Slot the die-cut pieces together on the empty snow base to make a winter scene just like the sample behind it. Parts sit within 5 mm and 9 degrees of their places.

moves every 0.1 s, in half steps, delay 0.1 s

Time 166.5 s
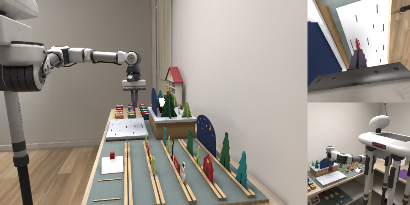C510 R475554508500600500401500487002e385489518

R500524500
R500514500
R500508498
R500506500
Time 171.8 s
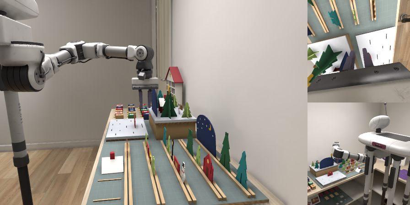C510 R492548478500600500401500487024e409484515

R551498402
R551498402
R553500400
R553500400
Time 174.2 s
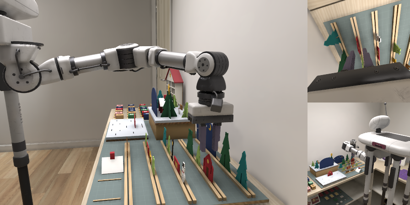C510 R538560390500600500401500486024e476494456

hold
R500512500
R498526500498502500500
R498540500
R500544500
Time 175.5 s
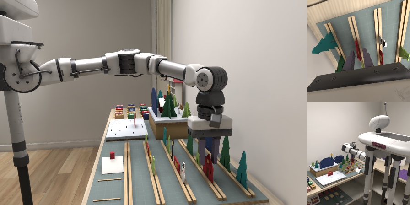C510 R537570389500600499401500487019e477498457

hold
hold
hold
hold
R500482500
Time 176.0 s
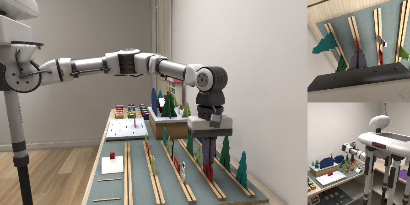C510 R537570389500600499401500487002e477498457

R498464502
R492440512
R484426526
R468426552
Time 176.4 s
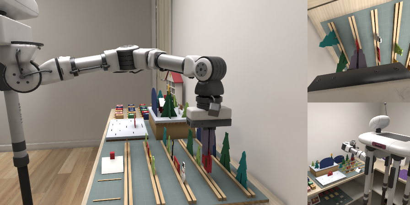C510 R536561391500600499401500487002e476495458

R455438574
R445456590
R441470596
R439482599
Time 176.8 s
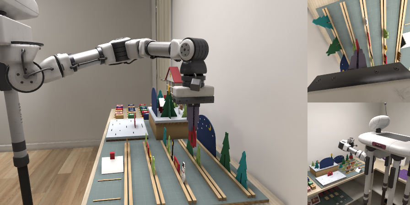C510 R527549406501600499401500487002e468486472

R437488601e427476585
R437492601
R437496601
R439500601
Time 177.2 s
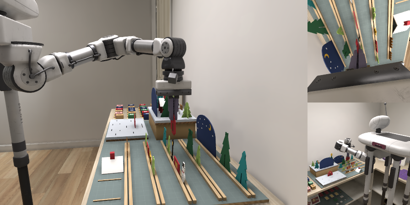C510 R514547427500600499401500487002e453482490

R439500601
R439500601
R439500601
R439500599
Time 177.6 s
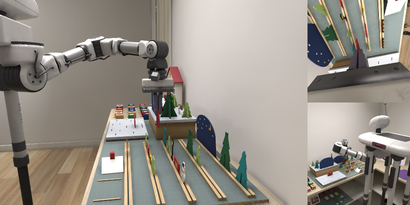C510 R503547445500600499401500487002e434481504

R439500599
R439500599
R439500601
R437500601
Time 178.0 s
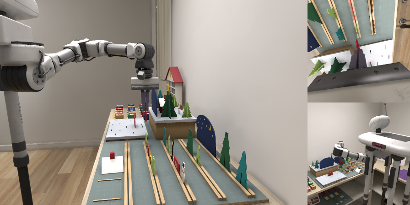C510 R491547465500600499401500488002e414482513

R437500601
R439500599
R441504598
R441514596
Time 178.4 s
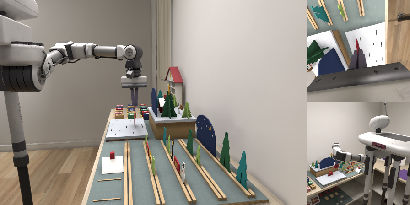C510 R477547488500600499401500488002e393484517

R443524592
R455540574
R468550550
R484550526
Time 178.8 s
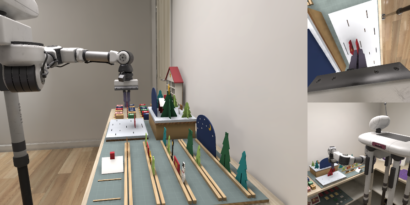C510 R466553505500600499401500488002e377489517

R494542508
R500528502
R500518498
R502508500
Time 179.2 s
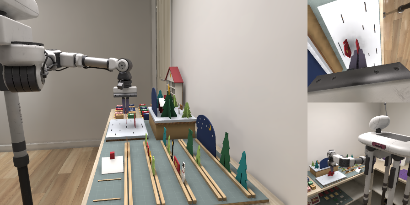C510 R465561508500600499401500487002e375493518

R502506500
hold
hold
hold
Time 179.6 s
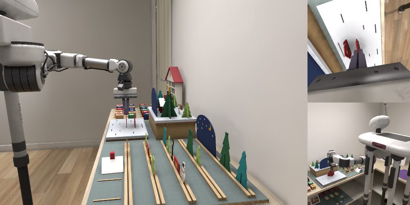C510 R465562508500600499401500487002e375494518

R500502498
R500506496
R500510496500498500500
R500510498
R500510500
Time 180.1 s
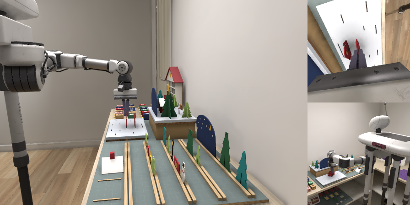C510 R465563507500600499401500487002e375494518

R500508500
R500506500
R500506500
R500506500
